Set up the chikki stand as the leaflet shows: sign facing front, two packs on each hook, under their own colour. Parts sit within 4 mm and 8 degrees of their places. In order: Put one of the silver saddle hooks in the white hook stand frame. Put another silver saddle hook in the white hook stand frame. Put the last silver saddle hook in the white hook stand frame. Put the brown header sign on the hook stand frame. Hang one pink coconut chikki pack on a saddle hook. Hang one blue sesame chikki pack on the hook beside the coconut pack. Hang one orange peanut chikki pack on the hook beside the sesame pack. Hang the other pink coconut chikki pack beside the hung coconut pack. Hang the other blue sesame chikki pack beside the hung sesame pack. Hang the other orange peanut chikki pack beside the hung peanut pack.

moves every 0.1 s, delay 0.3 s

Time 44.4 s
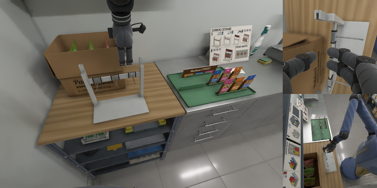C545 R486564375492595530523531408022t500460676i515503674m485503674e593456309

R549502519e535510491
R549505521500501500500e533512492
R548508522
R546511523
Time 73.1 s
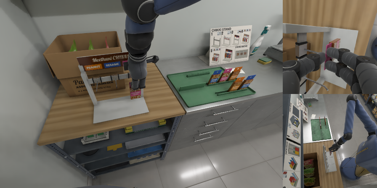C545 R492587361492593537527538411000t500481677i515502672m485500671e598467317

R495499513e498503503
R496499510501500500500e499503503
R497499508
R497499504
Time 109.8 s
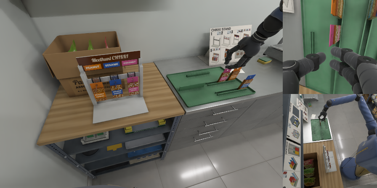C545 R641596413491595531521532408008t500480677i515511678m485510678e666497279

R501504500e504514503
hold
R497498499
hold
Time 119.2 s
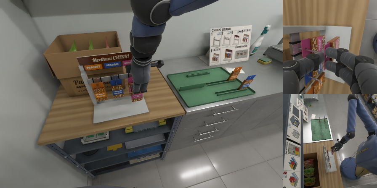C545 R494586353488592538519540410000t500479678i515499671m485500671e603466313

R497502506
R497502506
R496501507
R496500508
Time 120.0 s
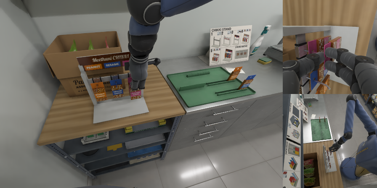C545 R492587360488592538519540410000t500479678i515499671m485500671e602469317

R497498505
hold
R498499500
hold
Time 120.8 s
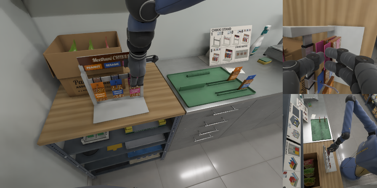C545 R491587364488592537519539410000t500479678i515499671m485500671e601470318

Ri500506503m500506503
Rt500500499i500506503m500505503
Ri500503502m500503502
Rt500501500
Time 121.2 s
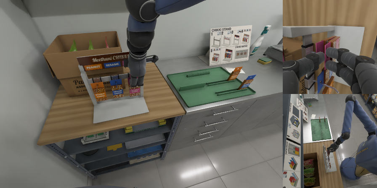C545 R491587364488592537519539410002t500479677i515503674m485504674e601470318

Ri500501501m500501501
Ri500502501m500501501
Ri500502501m500502501
Ri500502501m500502501
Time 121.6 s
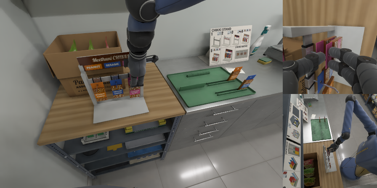C545 R491587364488592537519539410006t500479676i515507676m485507676e601470318

Ri500501501m500502501
Ri500501501m500501501
Ri500501501
hold
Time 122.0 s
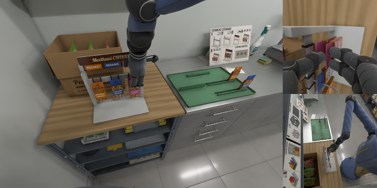C545 R491587364488592537519539410008t500479677i515509677m485509677e601470318

R499498499
R499493499e501496496
R499486500e503492492
R503478500
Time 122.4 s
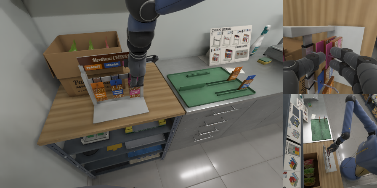C545 R491587364488592537519539410009t500479677i515510678m485510678e601470318

R509473501m500501500
R524472504499500499500
R538475507
R547482509e545503475
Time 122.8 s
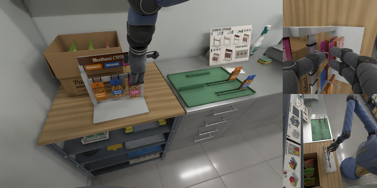C545 R493581365488592537519539410009t500480677i515510678m485510678e604466313

R551490509e546506475
R552497509499500499500e544510477
R552500509e543514478
R552503509e542516478
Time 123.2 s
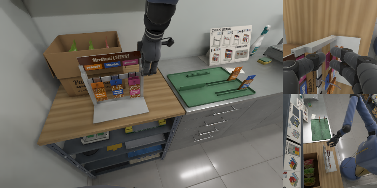C545 R510572368488592537520538410009t500480677i515510678m485511678e621466302

R552504509e540517478
R552505509499500499500e537517478
R552506509e535518477
R552506509
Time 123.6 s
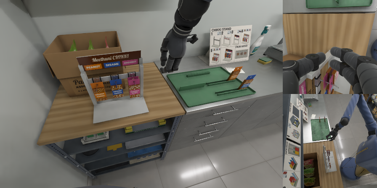C545 R533572372489593536520537409009t500480677i515510678m485511678e639472292

R552505509
R553505509500500498500
R552505509e525515478
R551506509e523514478
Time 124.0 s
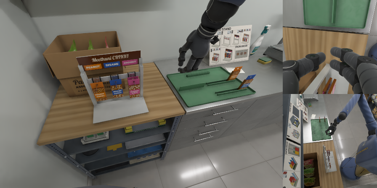C545 R556575376489593535520536409009t500480677i515510678m485511678e653480282

R552505509500501499500e522516478
R552505508499501499500e521517480
R552505509e519516481
R552506509e517515482
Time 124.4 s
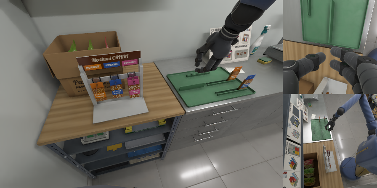C545 R579579380490593534521536409009t500480677i515510678m485511678e663486272

R552506509500500498500
R552505508
R551506509
R551507509e510512489
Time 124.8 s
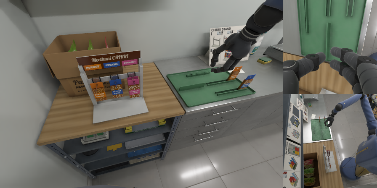C545 R602581384490594533521534408009t500480677i515510678m485511678e670492264

R550507509
R550506508499500499500
R549507508
R549507508500501498500e505508497
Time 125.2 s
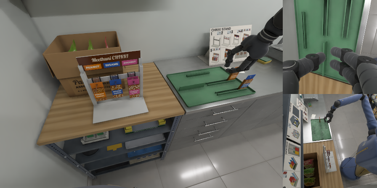C545 R625585388491594533521534408009t500480677i515510678m485511678e675497259

R548508508e504507498
R546509508
R545510508500500499500
R543513507
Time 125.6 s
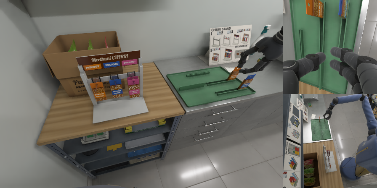C545 R647589392492595532521533408009t500480677i515510678m485511678e677500258

R537514506
R524515504
R512513501
R503507500
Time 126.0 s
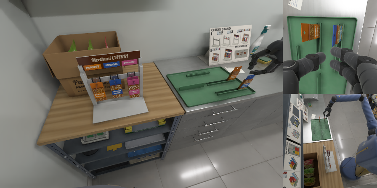C545 R666594395492595531522532408009t500480677i515510678m485511678e678505259

R499501499500500499500
R498499499
hold
hold
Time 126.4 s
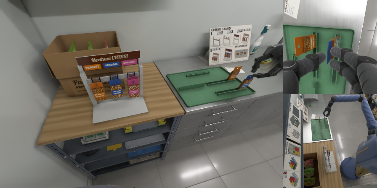C545 R672599396492595531522532408009t500480677i515510678m485511678e679507259

hold
hold
R499497499e499499502
hold
hold
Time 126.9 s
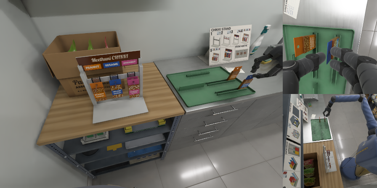C545 R672600396493595531522532408009t500480677i515510678m485511678e679507260

R498498499
hold
R498502501
R497509504501500500500
R497514504
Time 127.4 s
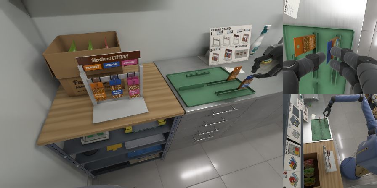C545 R672599396493595531522532408009t500480677i515510678m485511678e678506259

R498514500501500500500
R499508498
R499502498
hold
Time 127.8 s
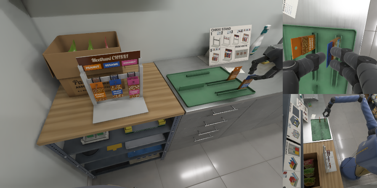C545 R672605397492595532522533408009t500480677i515510678m485511678e679509260

hold
Ri500494497m500494497
hold
Ri500494497m500494497
Ri500496498m500495497
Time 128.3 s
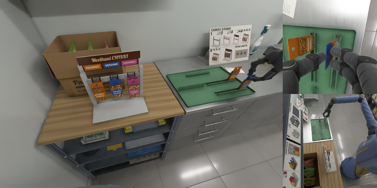C545 R672606397492594532522533408009t500480677i515510678m485511678e680510260

Ri500497498m500495498
R498498499i500497498m500496498
Rt500501500m500497498
Rt500502500i500497498m500497498
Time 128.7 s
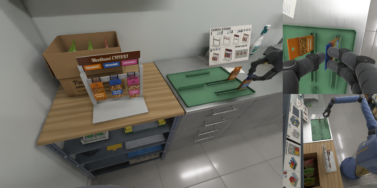C545 R672606397492594532522533408002t500479677i515503674m485503674e680510260

Rt500503499i500496498m500497498
Rt500504499i500496498m500496498
Rt500505498i500495498
Rm500496498
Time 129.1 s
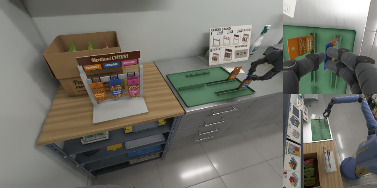C545 R671606397492594532522533408000t500479677i515502673m485501672e680510260

R499497499i500496498
R499488499
R498478499
R498470500
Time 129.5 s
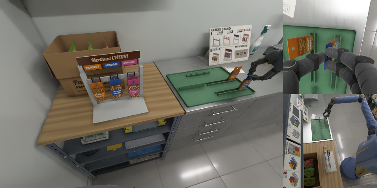C545 R671606397492594532522533408000t500480677i515500673m485500672e680510260

R498469499e495487501
R498474500
R498481500
R499490499
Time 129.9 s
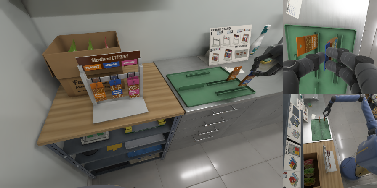C545 R671596397492594533522533408000t500480677i515500673m485500672e678505259

hold
hold
hold
R485497496
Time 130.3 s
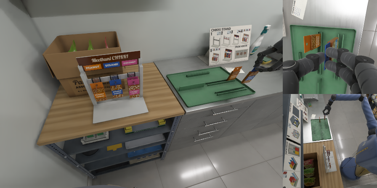C545 R672591397492594532522533408000t500480677i515500673m485500672e677503259

R471496491
R458495486
R450495483e501498493
R447496482e500496494
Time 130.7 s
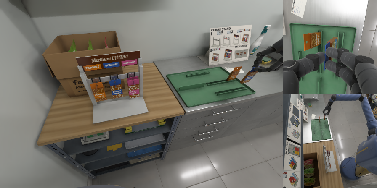C545 R666591395493594532522533408000t500480677i515500673m485500672e678503258

R445496482500499501500e500498497
R445495482e500498499
R445495482e498497501
R444496482e497495503
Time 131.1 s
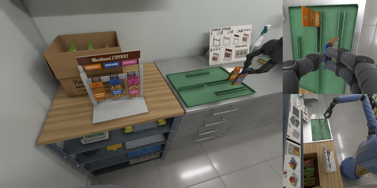C545 R644589388493594533522534408000t500480677i515500673m485500672e678501255

R444496481e496495506
R445496482e495494508
R444497482e493493511
R443496483e491492513
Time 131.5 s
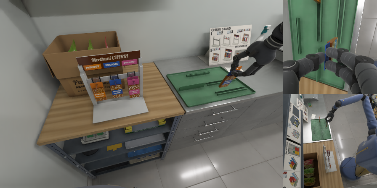C545 R621588381493594533522534409000t500480677i515500673m485500672e676498256

R445496483e489491515
R444497483e488490517
R445497484e486489519
R445496484e484488521
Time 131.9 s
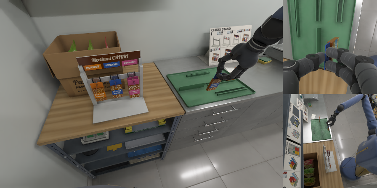C545 R601587375492594533522534409000t500480677i515500673m485500672e673494260

R444496484e482487522
R444497483e479487524
R444498483e477487525
R444497484e474486527
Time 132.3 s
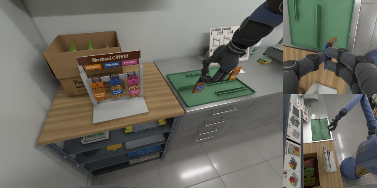C545 R575587367492594533522534409000t500480677i515500673m485500672e663486272

R445497484e472485526
R444497484e469485527
R445497484e466485527
R445497484500499501500e464485526
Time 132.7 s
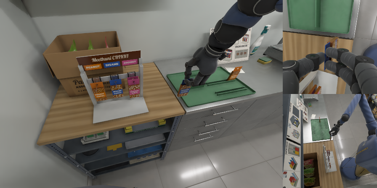C545 R551586360492594533522534409000t500480677i515500673m485500672e650478284

R446497484e463487525
R447498485e460488525
R448498485e459489523
R449498486e458489521
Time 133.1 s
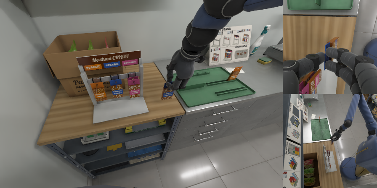C545 R529585354492594533522534409000t500480677i515500673m485500672e633470296

R450497487
R451497488
R452498488501500501500
R454499489e458493514
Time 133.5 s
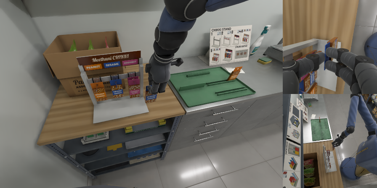C545 R507585348492594533523534409000t500480677i515500673m485500672e613464306

R455498490e457493512
R457498492e460496511
R459499494e463498510
R467500498
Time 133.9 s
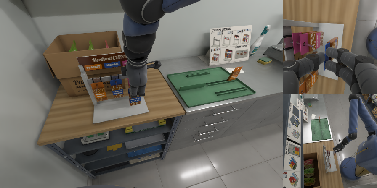C545 R488585344491594534522535409000t500480677i515500673m485500672e593460312

R476500501
R488499501
R496499500
hold
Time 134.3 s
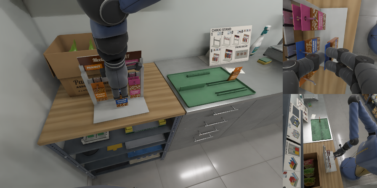C545 R474585343491594534522535409000t500480677i515500673m485500672e580459316

hold
hold
hold
R498500500
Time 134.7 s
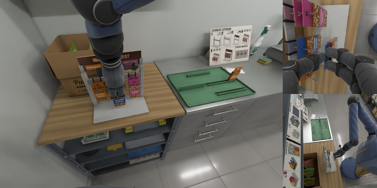C545 R473585343491594534522535409000t500480677i515500673m485500672e579459316

hold
hold
hold
R498499505
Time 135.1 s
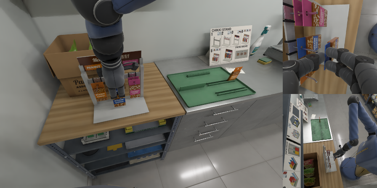C545 R473585344491594534522535409000t500480677i515500673m485500672e579459316

R496500511501500499500
R496500512
R496499510
R497500508
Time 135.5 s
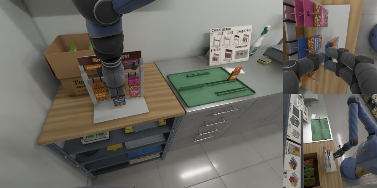C545 R473585346491594534522535409000t500480677i515500673m485500672e578460317

R497502507
R497503506
R497503506
R496502506
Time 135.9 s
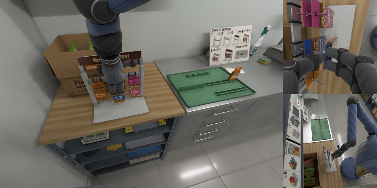C545 R472586350491594534522535409000t500480677i515500673m485500672e578461318

R496501507
R496500508
R496499509
R496499510
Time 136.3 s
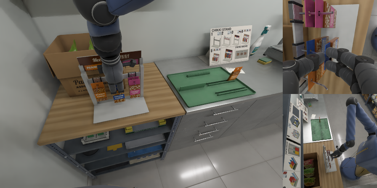C545 R471587353491594534523535409000t500480677i515500673m485500672e577463320

R496499510
R497499507499500500500e500502501
R497499505
hold
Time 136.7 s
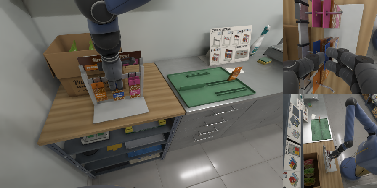C545 R470587357491594534523535409000t500480677i515500673m485500672e576463320

R498498500500500500500
hold
R499499499
hold
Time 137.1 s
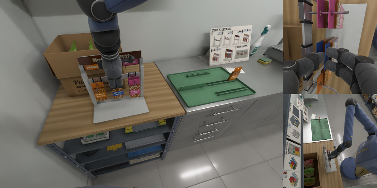C545 R469587359491594533522534409000t500480677i515500673m485500672e576464321

hold
hold
Rt500501500i500505503m500504503
Ri500506503m500506503
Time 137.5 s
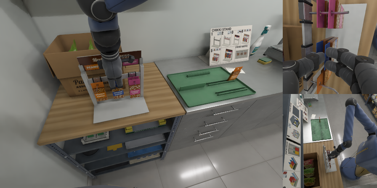C545 R470587359491594533522534409000t500480677i515500673m485500672e576464321

Ri500506503m500506503
Rt500501499i500505502m500506502
Ri500502502m500503502
Rt500499500m500501501
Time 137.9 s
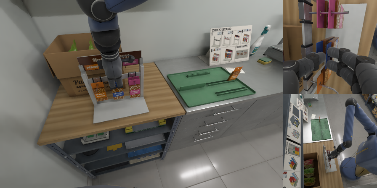C545 R470587359491594533522534409003t500480677i515505675m485505675e576464321

Ri500500501
Ri500502501m500501501
hold
Rm500502501
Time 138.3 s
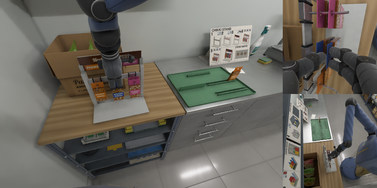C545 R470587359491594533522534409006t500480676i515508677m485508676e576464321

Rm500502501
Ri500501500
R499498499
R499493499
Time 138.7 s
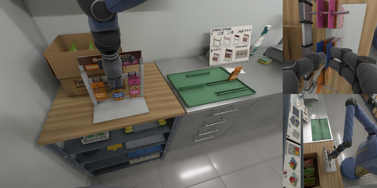C545 R470587359491594533522534409008t500480677i515509678m485509677e576464321

R499486500
R504479500
R511474501
R526474503
